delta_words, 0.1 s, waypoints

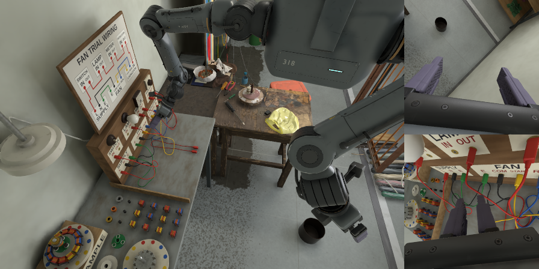R -285 833 784, -61 66 -44, -19 41 89, 21. L 322 574 205, 52 85 2, 39 -22 -89, 94. Camera 1040, -3 76 65, 100 4 0

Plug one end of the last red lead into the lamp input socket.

R right 49 down 28 away 1 tipaway 14 ccw 39 L right 0 ccw 1
